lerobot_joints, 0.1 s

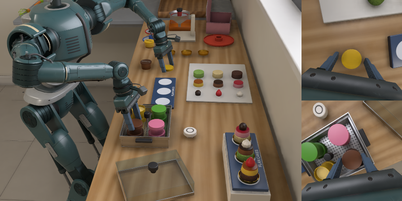R joints 105 50 -115 112 -98 67 59, 471 -209 75, 24 2 -97, 8 -100 0, 57. L joints 107 93 -125 127 -111 64 35, 349 383 14, 25 -1 -97, -6 -100 0, 78. Torso joints 379. Base. Camera 1038 -1208 838, -38 77 -51, 90 43 -4
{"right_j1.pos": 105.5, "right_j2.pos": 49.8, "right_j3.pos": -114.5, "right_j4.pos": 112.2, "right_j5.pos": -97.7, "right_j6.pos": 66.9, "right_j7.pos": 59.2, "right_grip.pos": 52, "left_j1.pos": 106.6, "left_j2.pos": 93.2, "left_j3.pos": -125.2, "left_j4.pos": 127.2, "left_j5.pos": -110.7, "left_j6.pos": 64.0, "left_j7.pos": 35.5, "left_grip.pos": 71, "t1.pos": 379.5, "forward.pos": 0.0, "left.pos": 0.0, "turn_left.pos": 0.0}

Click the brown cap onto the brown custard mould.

{"right_j1.pos": 105.4, "right_j2.pos": 50.0, "right_j3.pos": -114.5, "right_j4.pos": 112.7, "right_j5.pos": -98.0, "right_j6.pos": 66.9, "right_j7.pos": 59.5, "right_grip.pos": 43, "left_j1.pos": 106.7, "left_j2.pos": 93.3, "left_j3.pos": -125.1, "left_j4.pos": 127.1, "left_j5.pos": -110.4, "left_j6.pos": 64.2, "left_j7.pos": 35.3, "left_grip.pos": 71, "t1.pos": 378.3, "forward.pos": 0.0, "left.pos": -0.1, "turn_left.pos": 0.0}
